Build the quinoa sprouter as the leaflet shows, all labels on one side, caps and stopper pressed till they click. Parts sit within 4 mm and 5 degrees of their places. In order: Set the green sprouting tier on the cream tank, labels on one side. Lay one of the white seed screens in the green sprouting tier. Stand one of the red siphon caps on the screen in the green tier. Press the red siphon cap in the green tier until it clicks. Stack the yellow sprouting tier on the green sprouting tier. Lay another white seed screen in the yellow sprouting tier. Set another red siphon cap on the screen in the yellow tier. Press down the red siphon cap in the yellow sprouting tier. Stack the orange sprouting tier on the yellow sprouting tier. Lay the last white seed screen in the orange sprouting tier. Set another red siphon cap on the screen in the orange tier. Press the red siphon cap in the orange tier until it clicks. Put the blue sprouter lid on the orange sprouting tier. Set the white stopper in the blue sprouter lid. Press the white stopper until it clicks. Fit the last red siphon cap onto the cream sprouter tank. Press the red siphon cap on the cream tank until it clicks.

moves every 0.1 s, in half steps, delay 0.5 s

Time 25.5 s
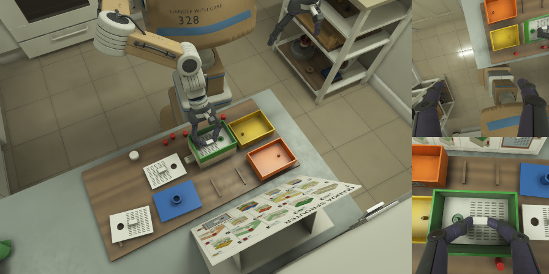C560 R499728378520590461411501455019t500481645i500517645e438638409 L564662430500600500404500473126t500575646i500426647e578595486

L457552475488522496500t500495500i500511500
L455554475486522496500t500495500i500511500
R498494502 L451554476486522496500t500494500i500511500
R494472501 L449552478486522496500t500493500i500511500
R483448495498500500500 L447552479485520496500t500492500i500511500
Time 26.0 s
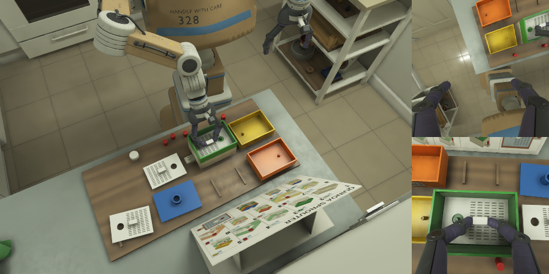C560 R499728378520590461411501455024t500479645i500520646e438638409 L558670426502600496402501482105t500561646i500439647e580598482

R454448483494500497500 L446550483484518498500t500492500i500512500
R426462468492500497500t500499501i500502501 L443552487484518498500t500492500i500512500
R407474459489500494500 L443552487484518498500t500492500i500512500
R403482459487500494500t500499501i500503501 L443552489484518500500t500493500i500512500
R403486459485500494500t500499500 L448554494486518502500t500489500i500506500
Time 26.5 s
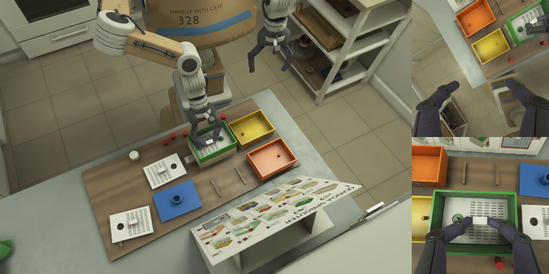C560 R499726378520590461411501455025t500478645i500520645e438636409 L546685418505599486400505501079t500552646i500456647e577603472

R403486459483500493500e392514520 L452558499485518504500t500488500i500505500
R409486461485500494500 L460556500485520506500t500487500
R414488464487500494500e403536527 L463556502485522508500t500497499i500507498
R426490468491500495500e417540527 L467556503486522510500t500488496i500520493
R438490472492500497500 L471558506488524512500t500497500i500499500
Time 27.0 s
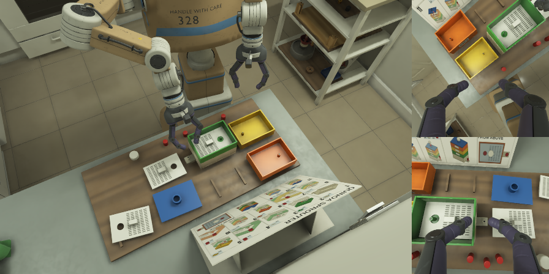C560 R481717369524585454411501455028t500477646i500522646e416632410 L532699414504596472402509517050t500540646i500473647e569608464

R464492484 L472566508488526514500e517552468
L474574508487528518500e526566466
R502496502 L479574507489526517500i500495501
L485566504492520513500
L491538503
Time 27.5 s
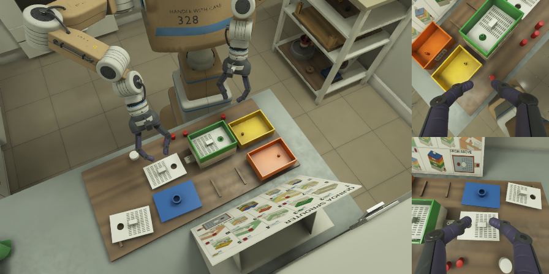C560 R457715358529578444411500454030t500476646i500523646e390639417 L520715412493592460406508533025t500526645i500483645e565617456

L497514504
L501500504498500500500
hold
hold
hold
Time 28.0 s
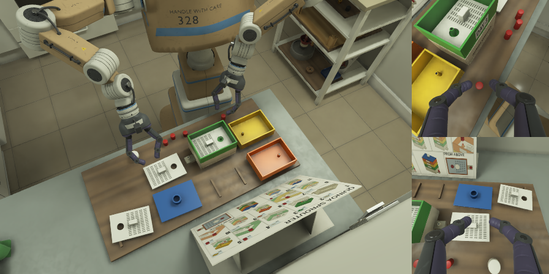C560 R453714356529577443411500454030t500476646i500523646e385641419 L513733413473586456415500553029t500523646i500478646e570632448

hold
L502496502
R504496503 L501494504
hold
hold
hold
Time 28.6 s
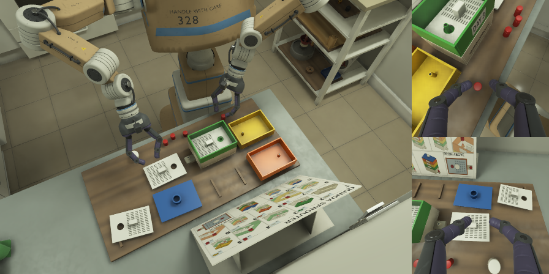C560 R453714356529577443411500454030t500476646i500523646e385641419 L512735413472585455416500554029t500523646i500478647e571635447

L501516504
L503534505
L503534505
L502520502e505528493
L502508502e509520495
R501496504
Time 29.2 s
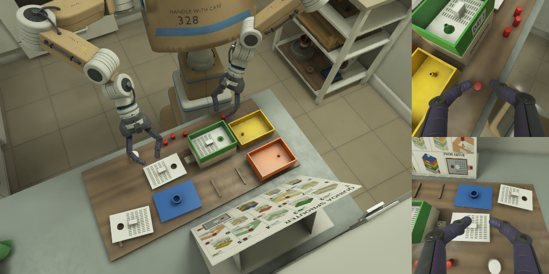C560 R453714356529577443411500454030t500476646i500523646e386640419 L512735413472585455416500554029t500523646i500478647e571634447

L502498502
hold
Lt500493500i500506500
Lt500497499i500502499
Lt500493498i500510497
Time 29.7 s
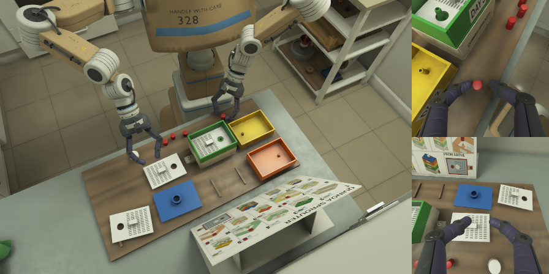C560 R453714356529577443411500454030t500476646i500523646e386640419 L513741414472585456416500554029t500523646i500478647e571641445

Lt500495500i500505500
Lt500496501i500503501
Lt500501500i500499501
Lt500496497i500508496
Lt500490495i500517492
L501494504i500516493
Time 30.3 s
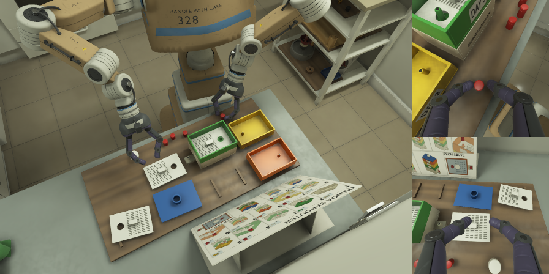C560 R453714356529577443411500454030t500476646i500523646e386640419 L513742414472585455416500554020t500519645i500482646e571641445

L501474504t500490496
L500448502t500488496
L500426502i500515494
L502412500500502500500t500488495
L500408488500514500500t500487495i500518493
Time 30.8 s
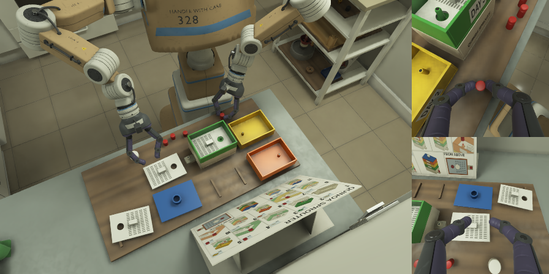C560 R453714356529577443411500454030t500476646i500523646e386640419 L513742414472585455416500554013t500516645i500486645e571641445

L498412471500526500500e535450534
L498438451500534500500
L494466434500536500500i500519492
L493490426500536502500t500490496i500516494
L494504424500538502500t500494498i500509497
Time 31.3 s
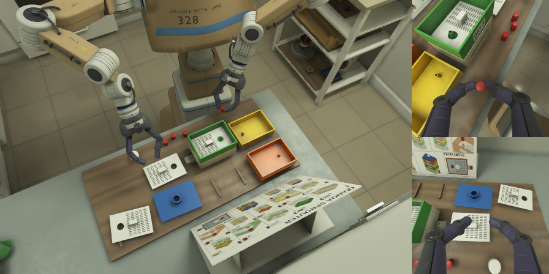C560 R453714356530577443411500454030t500476646i500523646e386640419 L513728414472585455416500554012t500515645i500486645e573630449

L495514428500534500500t500495498i500508497
L494518434498528500500t500495498i500507497
L494522450498520502500t500493498i500510497
L497524467498512502500t500492497i500512496
L500516484t500491496i500513495
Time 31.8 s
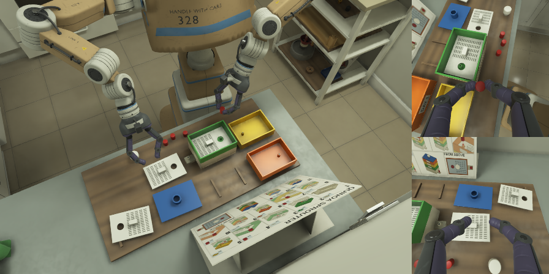C560 R453714356529577443411500454030t500476646i500523646e386640419 L511715400460585466435500576012t500514645i500486645e579627452

Lt500490496i500514495
hold
hold
L501500496502500500500t500495498i500509497
L500502490506500499500
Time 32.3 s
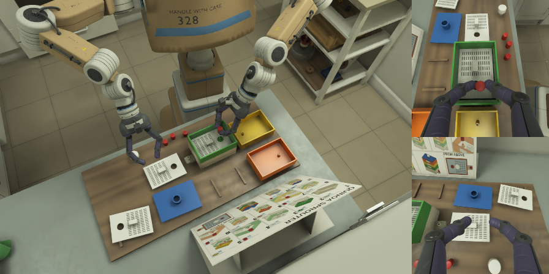C560 R453714356529577443411500454030t500476646i500523646e386640419 L509720384453585476454500589012t500515646i500485646e572637446

L499506492506500499500
L500508498t500494498
L501512504
L501514504
L501516504
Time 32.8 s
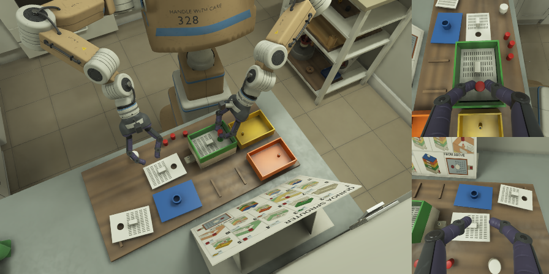C560 R453714356529577443411500454030t500476646i500523646e386640419 L509721383453585476454500589012t500514645i500485646e571639446

L502516502
L503514505t500492497i500511496
Lt500492497i500512496
Lt500491496i500513495
Lt500489496i500515494
